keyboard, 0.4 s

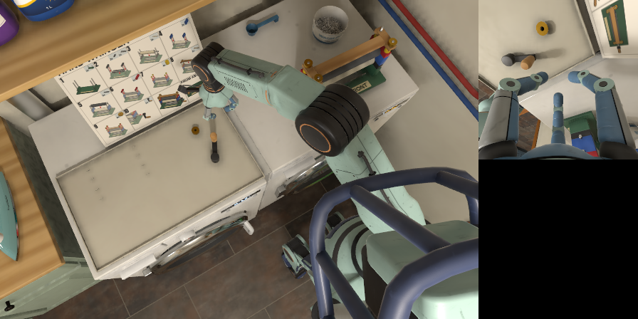R -65 1005 467, 1 100 0, 52 0 85, 38, tips 0 -27 147, 24 13 147, -23 14 147. Base. Camera 1125, 0 96 29, 100 0 0

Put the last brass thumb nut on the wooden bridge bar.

> a61 f41 s25 q18 x1
